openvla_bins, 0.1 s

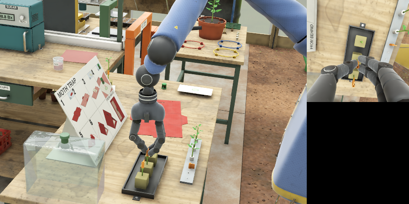R -18 157 1496, 0 91 41, 100 3 -7, 0, tips 0 -11 176, 15 9 178, -15 11 179. Base. Camera 879, 7 -91 -42

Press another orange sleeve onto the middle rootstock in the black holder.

128 129 129 128 128 128 0 128 128 128 128 128 128 128 128 128 128 128 128
